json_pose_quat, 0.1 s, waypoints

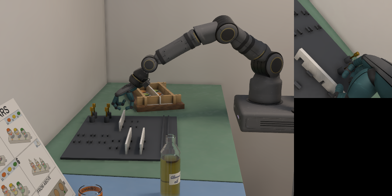R 636 155 900, 0 0 -100, 100 6 0, 7, tips 14 25 90, 15 54 92, 5 36 62. Base. Camera 368 1724 1370, 11 -96 -25, -99 -11 -1
{"arm": {"position": [0.636, 0.155, 0.900], "rotation": [0.002, 0.687, 0.727, 0.001], "gripper": 0.007, "thumb": [0.014, 0.025, 0.090], "index": [0.015, 0.054, 0.092], "middle": [0.005, 0.036, 0.062]}, "base": [0.000, 0.000, 0.000]}

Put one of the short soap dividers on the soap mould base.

{"arm": {"position": [0.641, 0.155, 0.885], "rotation": [-0.001, 0.690, 0.724, 0.000], "thumb": [0.014, 0.025, 0.091]}}
